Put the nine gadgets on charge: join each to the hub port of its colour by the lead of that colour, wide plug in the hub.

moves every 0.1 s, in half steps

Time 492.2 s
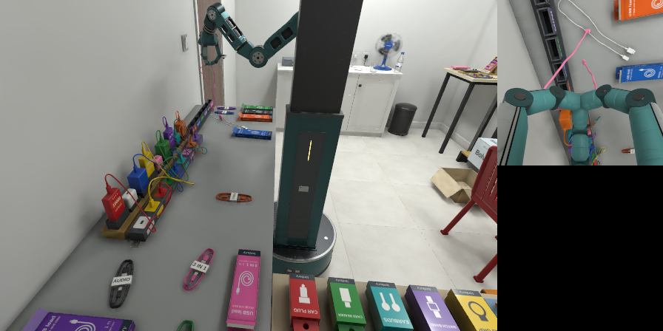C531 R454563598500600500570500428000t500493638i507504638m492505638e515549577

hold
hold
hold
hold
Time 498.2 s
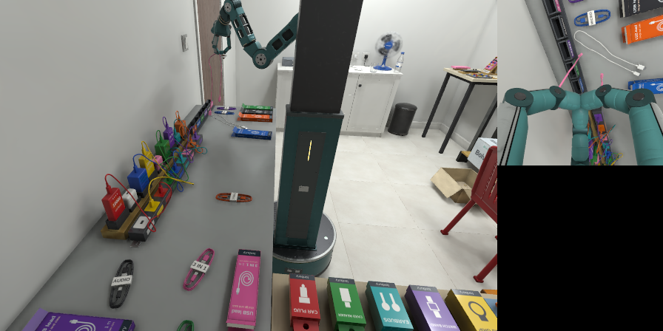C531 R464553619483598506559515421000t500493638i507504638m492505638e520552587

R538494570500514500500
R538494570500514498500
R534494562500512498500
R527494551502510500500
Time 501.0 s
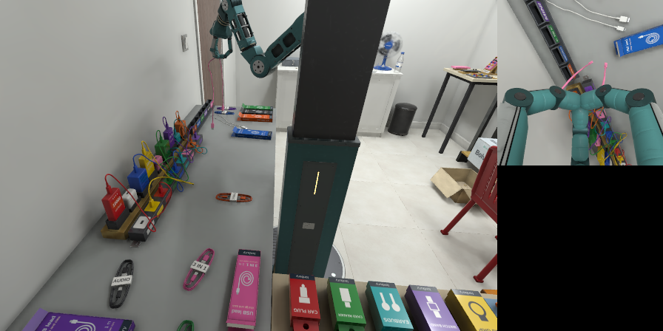C531 R467551571485598509548515414000t500493638i507504638m492505638e517551536

B436500500
B442500500
B448500500
B456500500
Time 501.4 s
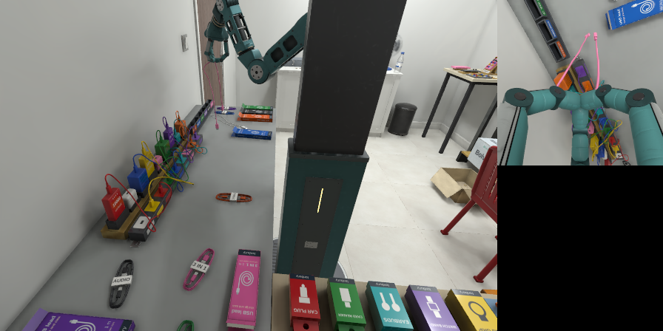C531 R464551548485598509548515414000t500493638i507504638m492505638e514551512

B465500499
B476500499
B487500500
hold
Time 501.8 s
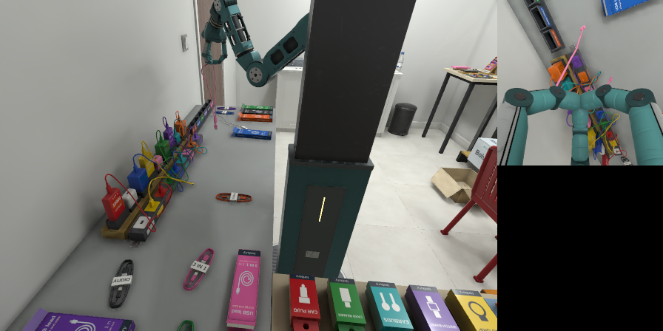C531 R463551539485598509548515414000t500493638i507504638m492505638e513551501

hold
hold
hold
hold
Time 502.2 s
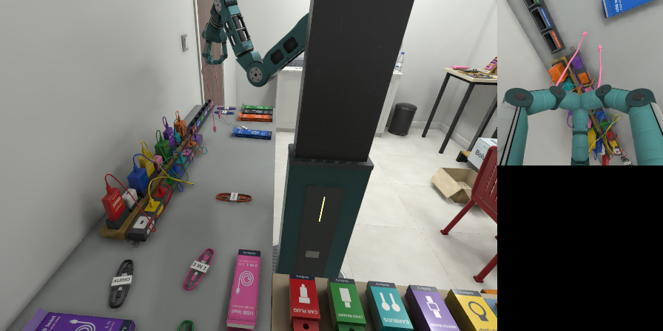C531 R463551540485598508548515414000t500493638i507504638m492505638e513551501

hold
hold
hold
hold
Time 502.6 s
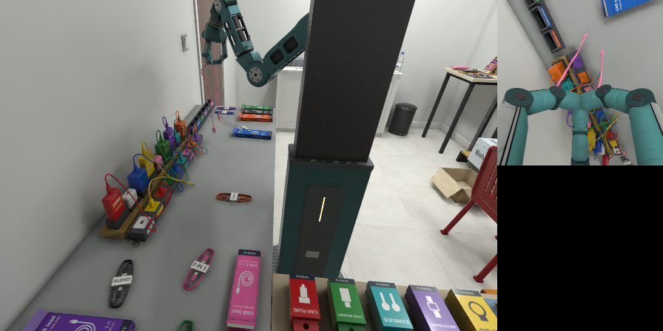C531 R463551540485598509548515414000t500493638i507504638m492505638e513551501

hold
hold
hold
hold
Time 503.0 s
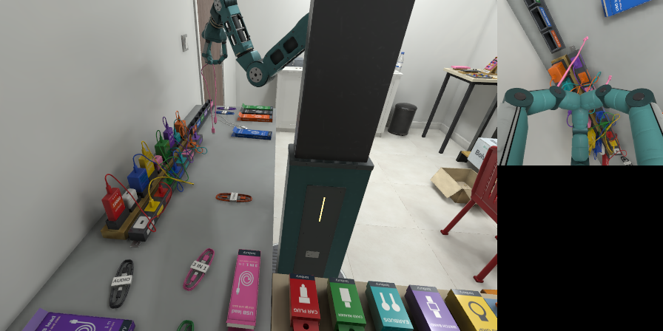C531 R463551540485598509548515414000t500493638i507504638m492505638e513551501

hold
hold
hold
hold
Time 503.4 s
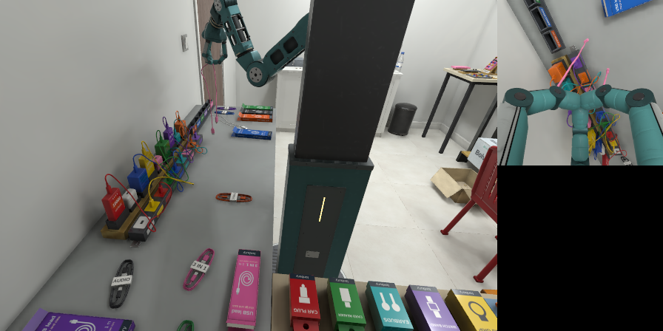C531 R463551540485598509548515414000t500493638i507504638m492505638e513551501

hold
hold
R512502495512514491500
R524506491523526485500
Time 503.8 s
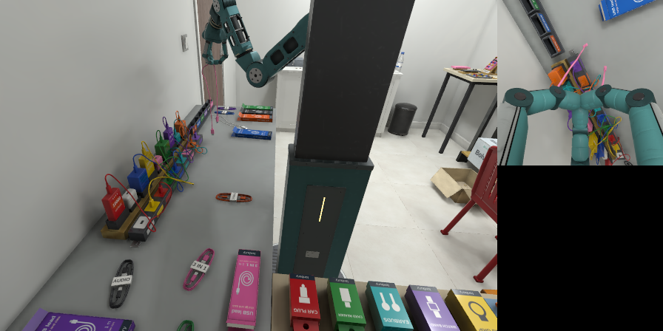C531 R465551540489598514544518412000t500493638i507504638m492505638e513551499

R535510484525526483500
R543512481519520487500
R553516479512512491500
R563522476
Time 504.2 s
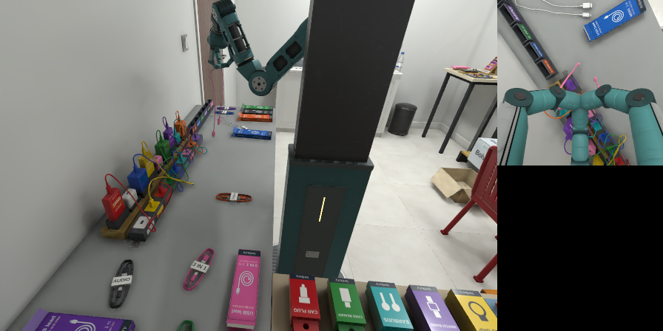C531 R474554536499596527534525410000t500493638i507504638m492505638e515556491

R563530474500498498500
R554536471500496498500
R540546466500492498500
R528554462500490498500
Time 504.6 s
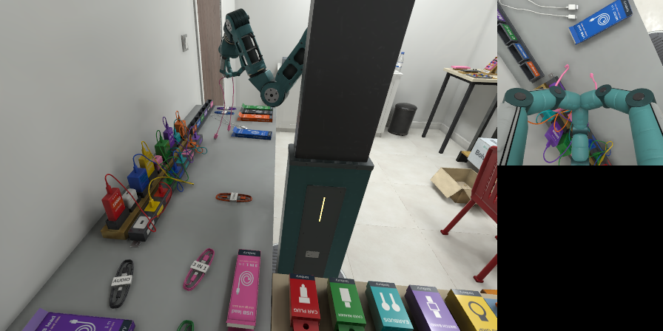C531 R485562530499596527538525411000t500493638i507504638m492505638e525565486

R520560459498488498500
R514562457498486498500
R509562455496484494500
R507560454493482490500
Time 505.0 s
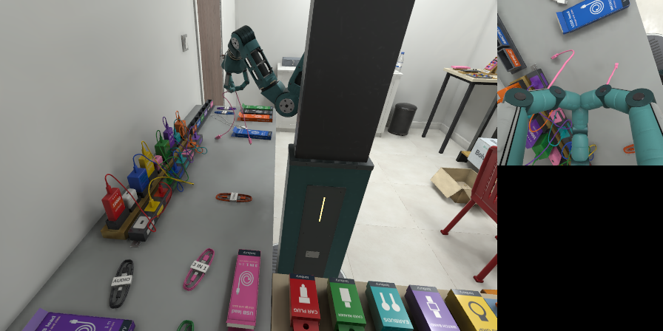C531 R487573522498597525546523415000t500493638i507504638m492505638e537571479

R505558450493482488500
R501558448493482486500
R499556448493480486500
R499556448493480488500
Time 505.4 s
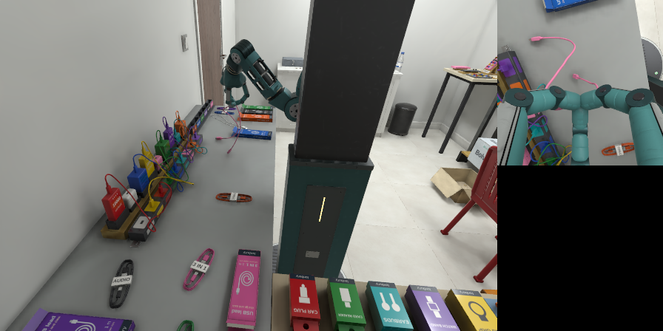C531 R488587510505598521561513422000t500493638i507504638m492505638e545574474

R499554446496478492500
R497554444498476496500
R497554444498472498500
R497552444498468500500
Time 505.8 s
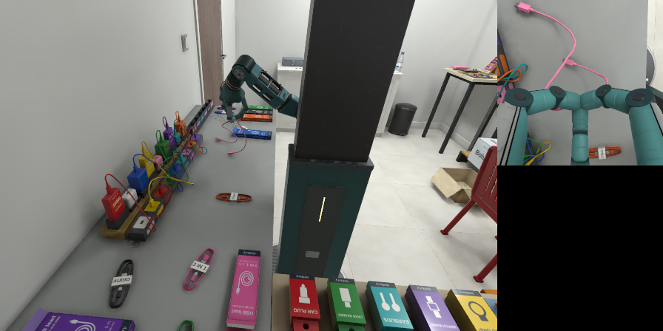C531 R487598498505598520574510434000t500493638i507504638m492505638e553576471

R495552444500466500500
R495554444500464500500
R495554444500464500500
R495552444498464502500
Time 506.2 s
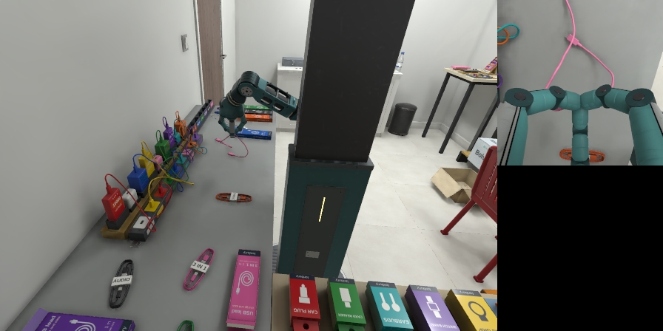C531 R486609487500598521589510455000t500493638i507504638m492505638e563577469

R493550444496468502500
R493552444494474500500
R493552444492478498500
R491552442488478499500
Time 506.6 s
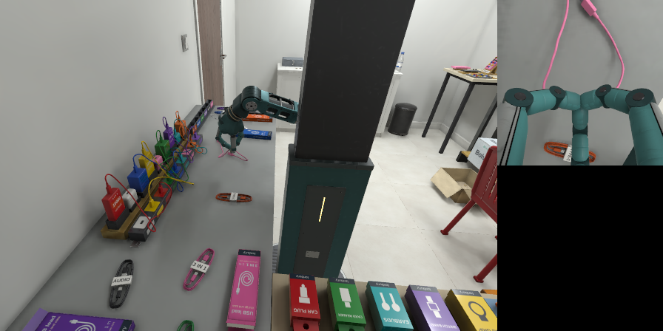C531 R484620475496599517596508472000t500493638i507504638m492505638e567577470

R491552442482478497500
R491552444480478495500
R491552444482480493500
R491552444484480495500
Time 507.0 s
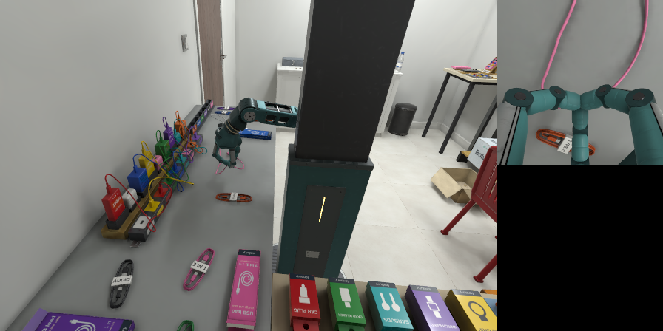C531 R482631463499600504599502486000t500493638i507504638m492505638e566577470

R491550444490482497500
R493548448494484498500
R493538456496486500500
R494530464498490500500
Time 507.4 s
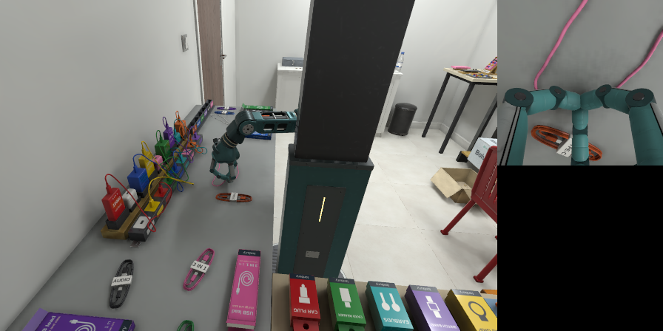C531 R481640453500600500600500497000t500493638i507504638m492505638e563577469

R495524474498492500500
R497520480500494500500
R499512490500496500500t500503495i494496493m506496493
Rt500491498i506503497m495503497
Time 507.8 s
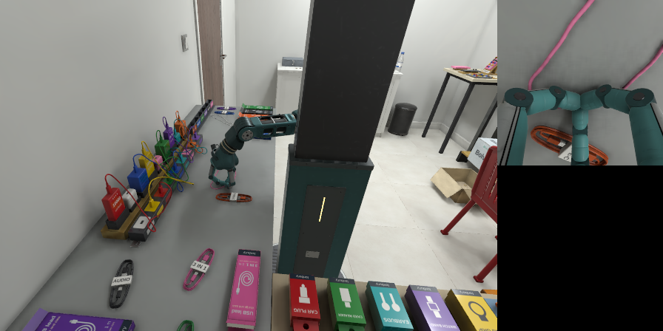C531 R480643449500600500600500501000t500492637i507504637m492505637e561577468

Rt500483501i514508499m487507499
Rt500481502i516509500m486508500
R500498500t500489500
R502500498t500494499i505503500m495503500
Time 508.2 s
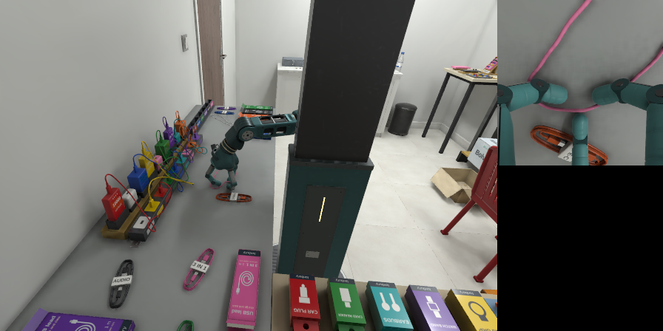C531 R480643449500600500600500501033t500475637i521512636m479512636e561577468

R502500496i501501500m499501500
R504500494t500500499
R504494496t500501500
R504490498
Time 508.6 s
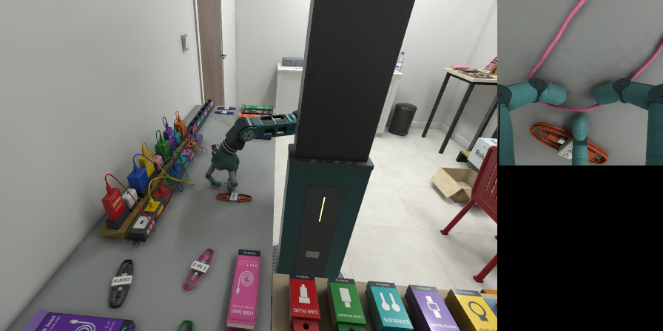C531 R481642449500600500600500501034t500474636i522513636m478513636e561577468

R502482500
R502474504t500503500i498499500m502499500
R505460512t500505500i496498500m504498500
R507454518
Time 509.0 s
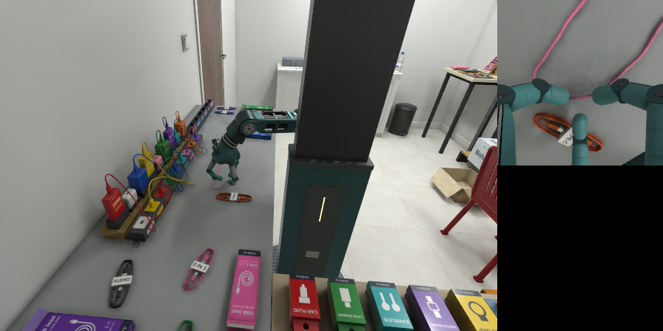C531 R482636450500600500600500501028t500478636i520511636m480511636e562577468

R507468514t500504500i496498500m504498500
Rt500500501i499499500m501499500
Rt500500499i497498499m503498499
Rt500501500i499499500m501499500
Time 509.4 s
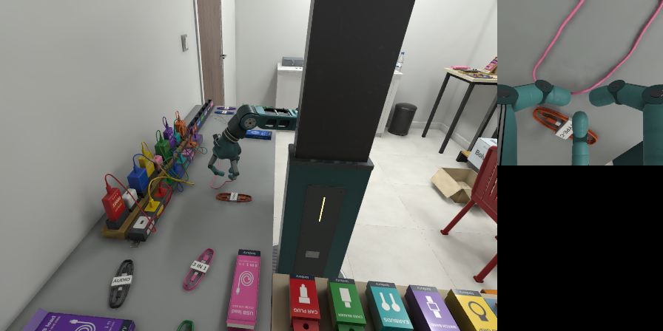C531 R482633451500600500600500501023t500480636i517510636m483510636e564577469

Rt500501499i498499499m502499499
Rt500504498i495497497m506497497
R498486506t500501500i499499500m501499500
R499460514500502502500t500503499i496498498m504498498
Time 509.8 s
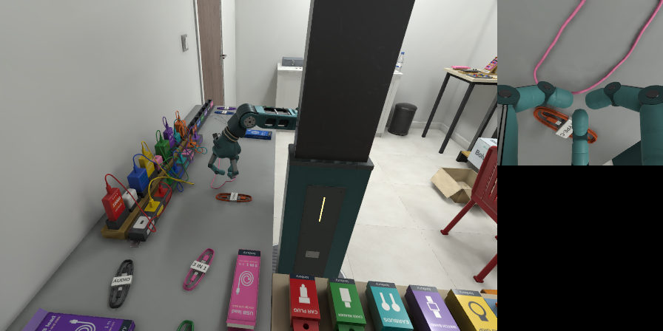C531 R482631452500600500600500501016t500482635i514508635m486508635e564577469

R492432531502512504500t500499501i502501502m498501502
R481416549506528506500t500499501m498501502
R470414568510546507500
R469428580512562507500
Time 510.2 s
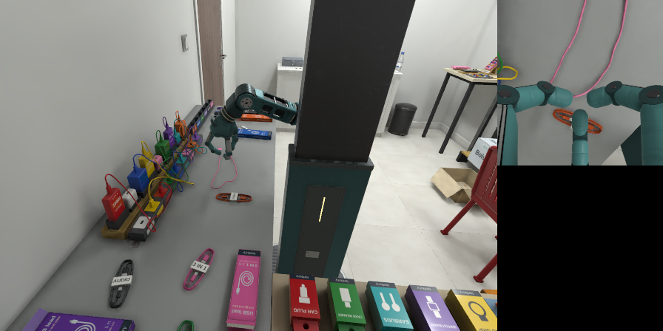C531 R478615463496600505597505477019t500482636i515509636m485509636e561577468

R469448586512572507500
R469466588514578507500
R471480590517580509500
R475490592517580511500
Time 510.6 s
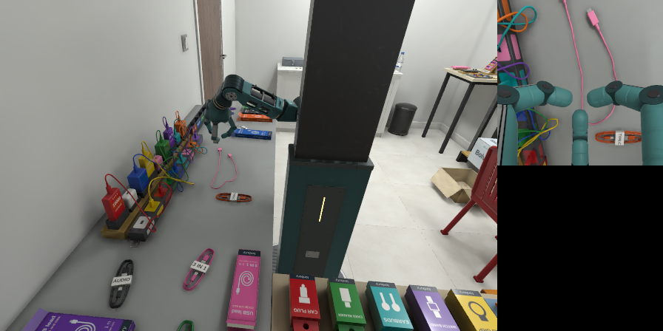C531 R473609479496599515576513436019t500482636i515509636m485509636e550576467

R477500591521580515500
R479512593525578517500
R483526593529572518500
R487544595531562520500
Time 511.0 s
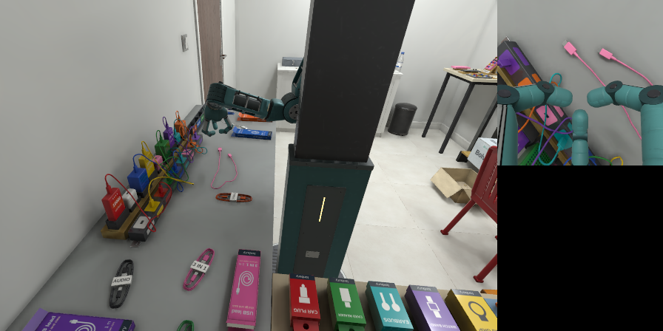C531 R468612501498594534524534409019t500482636i515509636m485509636e540573468

R495568584531548516500
R502594570525532513500
R505598548516518507500
R505586526508508506500
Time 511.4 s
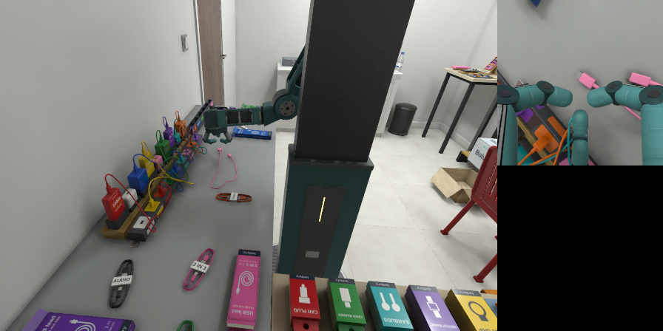C531 R468629515500587549502549413019t500482636i515509636m485509636e533571470

R502556508
R502528500
hold
hold
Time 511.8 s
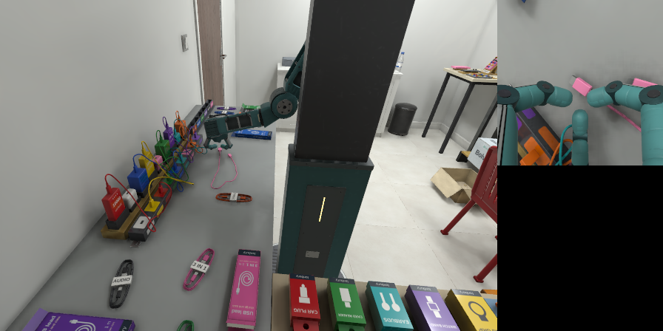C531 R469635515499587549501549413019t500482636i515509636m485509636e531569470

hold
R496500500507498518500
R492500500516496537500
R492500498519496547500
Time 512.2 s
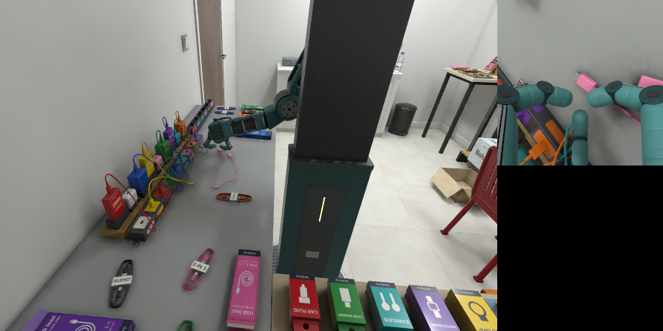C531 R467635515484582555494555417019t500482636i515509636m485509636e535571470

R492500498519496545500
R494510498512498527500
R496520500505498510500
R498518502
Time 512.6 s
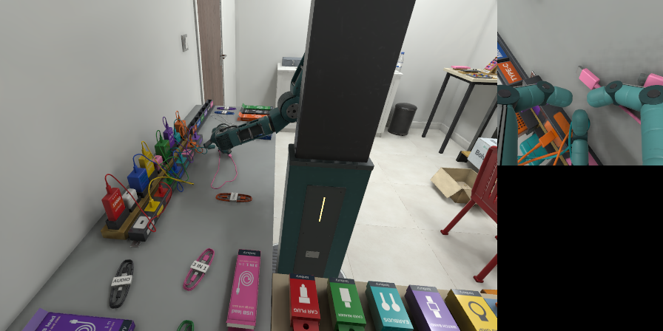C531 R466637515470574560486559420019t500482636i515509636m485509636e538572469

R504512502500500500500
R510504501500500498500
R518502501498500496500
R520504501498500492500
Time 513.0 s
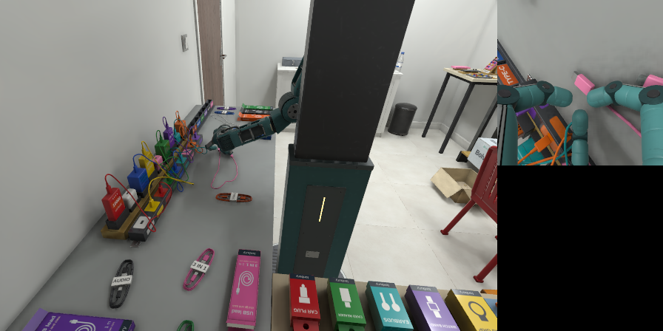C531 R468638516472575559487558420019t500482636i515509636m485509636e539573469

R516506501495498486500
R506510502491498475500
R498512502486496465500
R492512500486498463500
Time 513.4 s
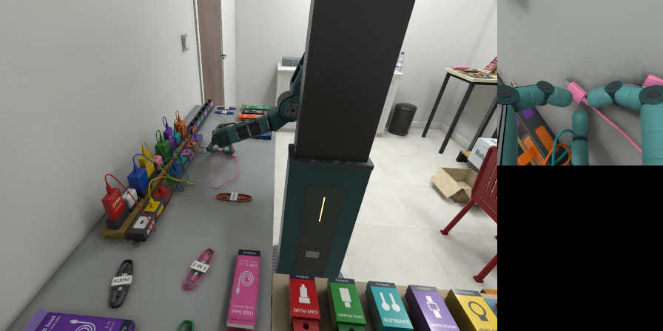C531 R470640516486584553499554416019t500482636i515509636m485509636e538572470

R494512500488498469500
R496508500493500480500
R500504500495500490500
R502504500
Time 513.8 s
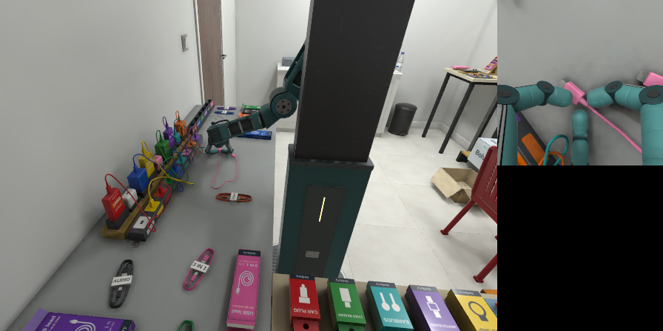C531 R469642516497587549506549413019t500482636i515509636m485509636e531569470

R502506500t500503500i498499501m502499500
Rt500505500i496498500m504498500
R502506500
Rt500504500i496498500m504498500
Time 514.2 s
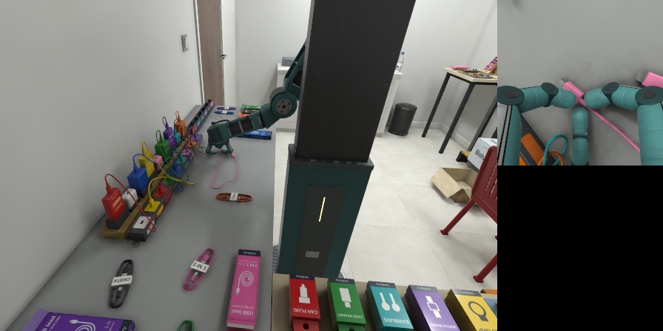C531 R469642515497587549506549413011t500486636i512507636m488507636e530569471

Rt500504500i496498500m504498500
Rt500504500i496498500m504498500
Rt500504500i496498500m504498500
Rt500499500i499500500m501500500
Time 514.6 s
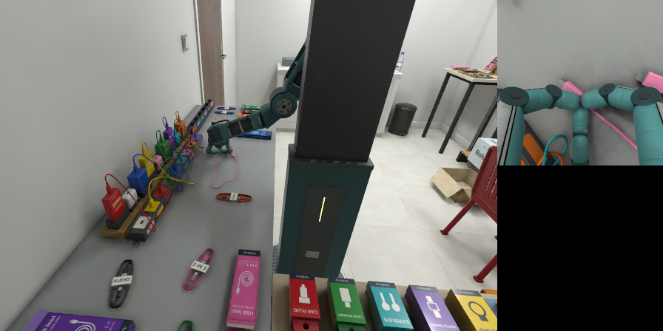C531 R469642515497587549506549413005t500490636i510506637m491505637e530569471

Rt500501499i496498497m503498497
Rt500503497i493496494m506496494
Rt500505496i492495493m508495493
hold
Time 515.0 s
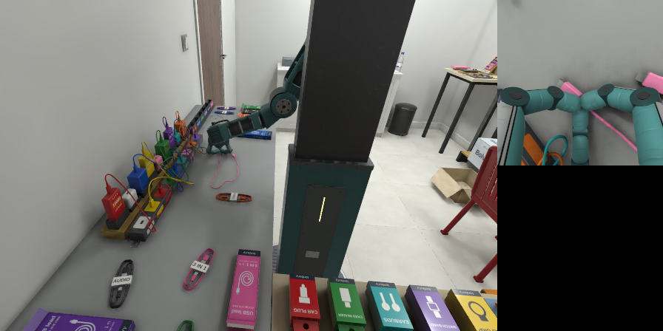C531 R469642515497587549506549413002t500492634i509505636m491505636e530569471

Rt500503499
hold
hold
Ri492495494m508495494
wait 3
R500498502
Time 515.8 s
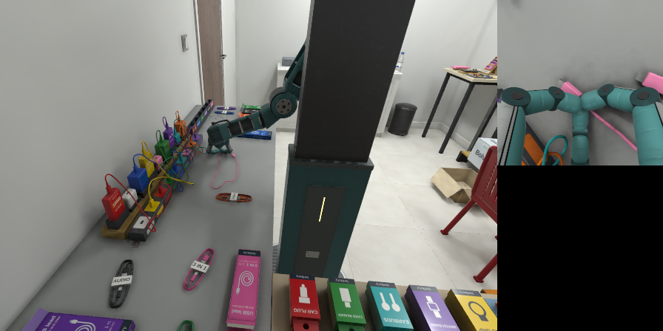C531 R469642515497587549506549413001t500493633i509505636m491505636e530569471

R500492502
R500484502
R502478500
R502474498
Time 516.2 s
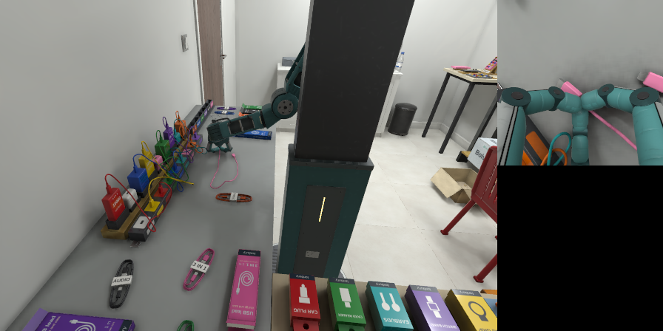C531 R469640516497587549506549413001t500493633i509505636m491505636e532570471

R500472498
R498480500
hold
hold
